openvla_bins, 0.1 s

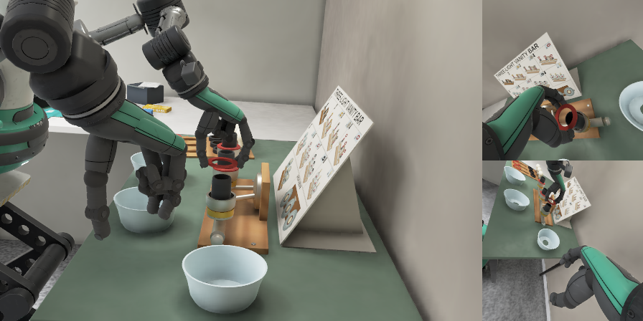R -114 56 548, -5 96 29, 60 -20 77, 62, tips 14 8 124, 23 85 125, 6 85 126, -10 40 66, -22 39 60. L -34 -1 947, -7 95 30, -95 3 -33, 49, tips 15 -14 124, 24 -78 125, 6 -77 125, -10 -43 55, -22 -42 51. Base. Camera 457, 6 -95 -30

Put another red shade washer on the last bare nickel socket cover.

128 128 128 128 128 128 164 128 128 128 128 128 128 128 128 128 128 128 128 128 128 128 128 129 128 128 128 128 90 128 128 128 128 128 128 128 128 128 128 128 128 128 128 128 128 128 128
